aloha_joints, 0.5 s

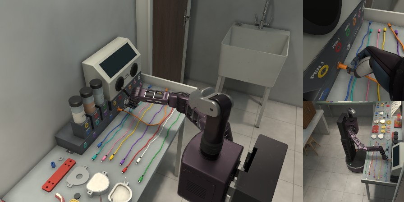R joints 69 43 -70 62 47 -65 122, 675 -332 60, 51 35 -78, 14 -93 -33, 6, tips 12 27 104, 14 52 105, 5 37 59, -8 34 53, -17 33 48. Torso joints 663. Base. Camera -80 541 1012, 43 -66 -62, -84 -55 0
[1.206, 0.750, -1.224, 1.090, 0.823, -1.135, 2.127, 0.07, 0.012, 0.027, 0.104, 0.014, 0.052, 0.105, 0.005, 0.037, 0.059, -0.008, 0.034, 0.053, -0.017, 0.033, 0.048, 0.663, 0.000, 0.000, 0.000]

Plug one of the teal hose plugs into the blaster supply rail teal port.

[1.247, 1.059, -1.214, 1.581, 0.871, -1.271, 2.098, 0.13, 0.013, 0.023, 0.104, 0.012, 0.056, 0.105, 0.006, 0.037, 0.062, -0.008, 0.034, 0.054, -0.017, 0.033, 0.049, 0.664, 0.000, 0.000, -0.002]
